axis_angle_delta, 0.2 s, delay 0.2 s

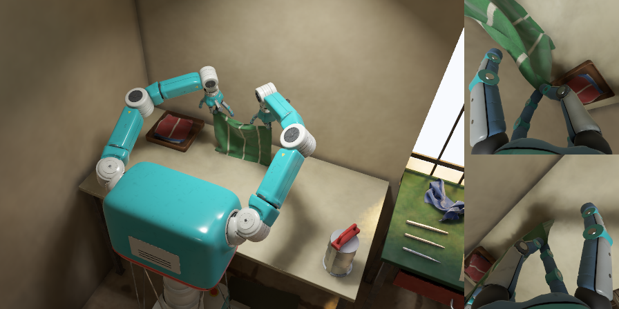R 594 -126 253, 25 -1 -97, -97 -6 -25, 0, tips 0 -5 124, 76 0 122, 0 4 127, -75 0 122. L 594 120 255, 25 0 -97, -97 -3 -25, 0, tips 0 5 122, 76 0 121, 0 -7 122, -75 0 122. Base. Camera -716 -554 1460, 64 29 -71, 41 -91 0

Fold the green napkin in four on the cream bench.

right position: -2.6 -0.1 -2.2; rotation: 0.03 -1.00 -0.06 0.1; gripper: 0.0; thumb: 0.0 2.5 -1.9; index: 0.0 0.0 0.0; middle: 0.0 -4.0 -3.2; ring: -0.1 0.0 0.0
left position: -2.7 0.0 -2.2; thumb: 0.0 -2.0 -1.5; index: 0.0 0.0 0.0; middle: 0.0 2.9 -2.4; ring: -0.1 0.0 0.0
base: 0.0 0.0 0.0
